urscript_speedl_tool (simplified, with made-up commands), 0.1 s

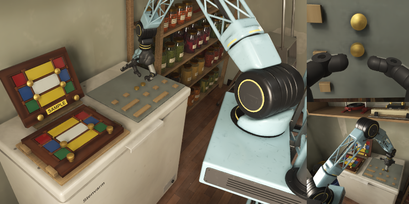R -30 739 1252, -5 100 2, -79 -5 61, 28, tips 0 -26 158, 30 124 157, 0 25 160, -30 125 157. Base. Camera 1649, 2 58 81, 100 -4 0

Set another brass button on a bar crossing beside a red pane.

speedl(in_tool([-0.008, 0.003, 0.010, 0.00, 0.00, 0.00]), a=5)
rq_move(209)
set_thumb([0.000, 0.000, 0.000])
set_index([0.000, 0.000, 0.000])
set_middle([0.000, 0.000, 0.000])
set_ring([0.000, 0.000, 0.000])
set_base([0.000, 0.000, 0.00])
